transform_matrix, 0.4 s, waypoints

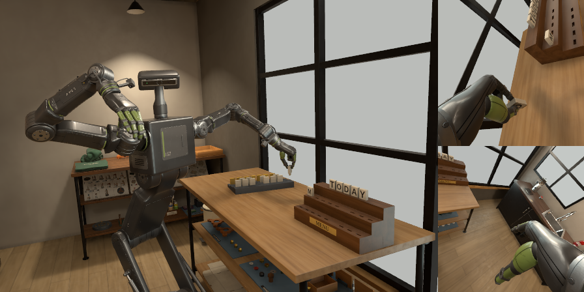R 303 -387 466, 0 0 -100, 100 0 0, 96, tips 15 -12 123, 21 106 124, 4 106 125, -13 107 122, -28 104 102. L 427 502 191, 1 25 -97, -98 -18 -6, 2, tips 15 -34 124, 16 -56 125, 7 -45 62, -10 -42 56, -22 -42 51. Base. Camera 1147 -1007 566, -61 78 -15, 79 61 -6
right matrix: -0.001 1.000 0.000 0.303 1.000 0.001 0.000 -0.387 0.000 0.000 -1.000 0.466; gripper: 0.096; thumb: 0.015 -0.012 0.123; index: 0.021 0.106 0.124; middle: 0.004 0.106 0.125; ring: -0.013 0.107 0.122; little: -0.028 0.104 0.102
left matrix: 0.186 -0.982 0.014 0.427 -0.953 -0.177 0.246 0.502 -0.239 -0.059 -0.969 0.191; gripper: 0.002; thumb: 0.015 -0.034 0.124; index: 0.016 -0.056 0.125; middle: 0.007 -0.045 0.062; ring: -0.010 -0.042 0.056; little: -0.022 -0.042 0.051
base: 0.000 0.000 0.000

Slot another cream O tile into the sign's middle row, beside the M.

right matrix: -0.001 1.000 0.001 0.303 1.000 0.001 0.000 -0.387 0.000 0.001 -1.000 0.466
left matrix: 0.481 -0.874 -0.063 0.542 -0.843 -0.481 0.241 0.405 -0.241 -0.063 -0.969 0.199; gripper: 0.000; thumb: 0.016 -0.047 0.120; index: 0.018 -0.043 0.120; ring: -0.011 -0.043 0.056
